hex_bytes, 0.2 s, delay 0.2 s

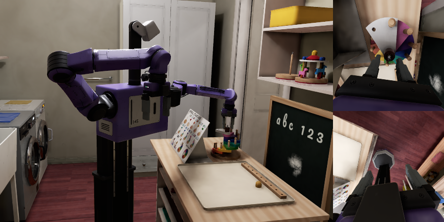R -30 247 1102, 0 100 0, -69 0 -72, 94. L 423 499 1934, 1 100 1, 100 -1 -8, 45. Base. Camera 1505, 1 21 98, 100 -3 0

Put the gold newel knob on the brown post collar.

8008008008008008000005248168C4800800800861800800800
